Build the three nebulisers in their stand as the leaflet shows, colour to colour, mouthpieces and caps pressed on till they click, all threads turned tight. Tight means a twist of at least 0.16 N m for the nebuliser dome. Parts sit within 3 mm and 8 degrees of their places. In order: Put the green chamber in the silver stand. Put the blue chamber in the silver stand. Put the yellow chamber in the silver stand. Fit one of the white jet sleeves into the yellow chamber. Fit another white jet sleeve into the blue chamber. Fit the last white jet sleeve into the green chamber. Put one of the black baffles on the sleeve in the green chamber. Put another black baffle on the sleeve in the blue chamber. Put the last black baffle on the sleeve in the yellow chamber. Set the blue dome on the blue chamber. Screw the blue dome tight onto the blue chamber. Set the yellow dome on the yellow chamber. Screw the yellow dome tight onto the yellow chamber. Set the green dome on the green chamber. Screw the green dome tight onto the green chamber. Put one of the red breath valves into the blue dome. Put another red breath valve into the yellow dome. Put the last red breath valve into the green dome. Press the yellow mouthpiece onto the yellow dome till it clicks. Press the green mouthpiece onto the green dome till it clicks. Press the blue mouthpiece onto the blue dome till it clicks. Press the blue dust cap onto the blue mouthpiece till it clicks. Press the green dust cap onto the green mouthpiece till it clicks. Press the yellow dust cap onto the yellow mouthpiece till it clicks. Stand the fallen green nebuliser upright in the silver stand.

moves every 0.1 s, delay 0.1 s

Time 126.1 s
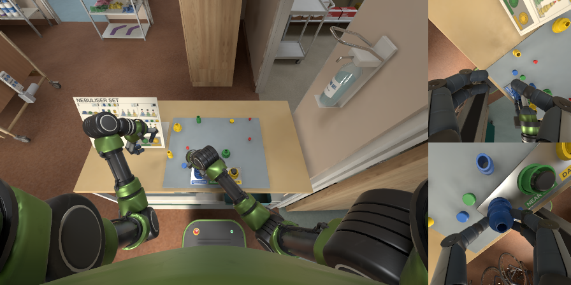C561 R478702324502600498578497437030t500477644i512525646m488524646e547656251 L424662336500600501569499572034t500526630i512475631m488475630e437655257 E500560

R502498499t500506498i500494499m500495499
Rt500499500i500501500m500501500
Rt500498500i500502500m500502500
Rt500497500i500503500m500503500
Rt500497500i500504500m500504500
Rt500493501i500506500m500507500
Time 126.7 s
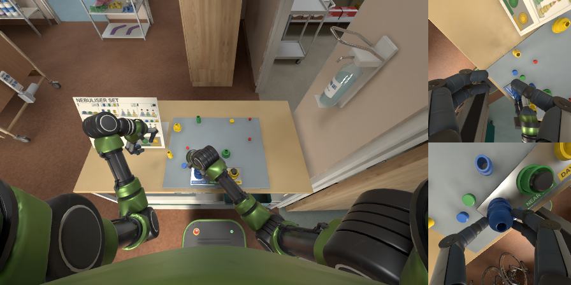C561 R478702324502600498577497436037t500473644i512528647m488527646e547656250 L424662336500600501569499572034t500526630i512475631m488475630e438655257 E500560

Ri500504500m500505500
hold
R500499499500497500500i500501500
R500499499500481500500
R500499498500463500500
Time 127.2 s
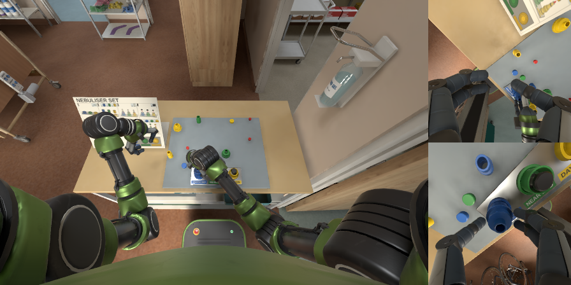C561 R478702324502600498578497438048t500467645i512532647m488532646e547656250 L424662336500600501569499572034t500526630i512475631m488475630e438655257 E500560

R500499498500449500500
R500499499500443500500
R500499499500440501500
R500498500500439501500
R500499499500439501500t500506499i500495499m500496500
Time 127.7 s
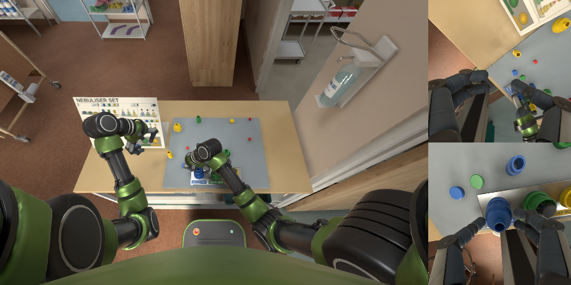C561 R478702323504600500600496503048t500467645i512532647m488532646e545656254 L424662336500600501569499572034t500526630i512475631m488475630e437655257 E500560

R499500499500442501500t500502500i500498500m500499500
R499500499499457501500t500508498i500493499m500494499
Rt500498500i500501500m500501500
Rm500501500
R501499499t500502502i500497501m500497501
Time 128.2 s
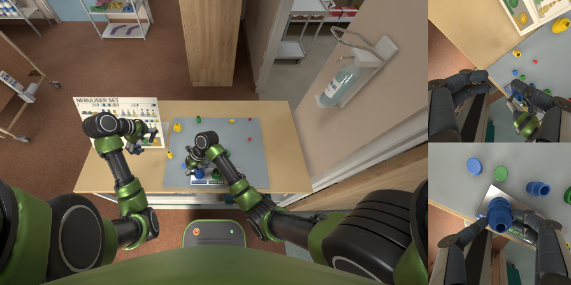C561 R478702323503600502580497560040t500471644i512528646m488529646e540654262 L425662336500600500569499572034t500526630i512475631m488475630e438655256 E500560

Rt500503501
Rt500504500
Rt500505500i500495500m500495500
Rt500505499i500496499m500497499
Rt500513496i500490497m500491497
Rt500519493i500485495m500486496
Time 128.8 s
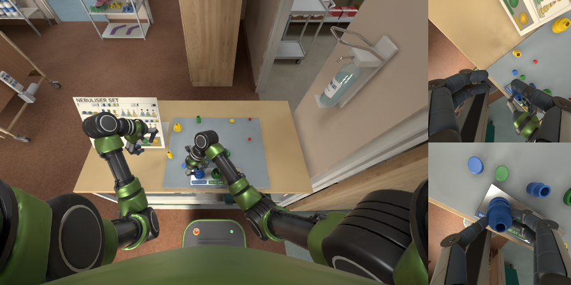C561 R478702323503600501579497561034t500474646i512525647m488525647e539654263 L424662336500600500569499572034t500526630i512475631m488475630e438655256 E500560

Rt500519493i500485495m500486496
R501500499t500519493i500483495m500485496
R501502499
R501505499501503500500
R501505499501518500500
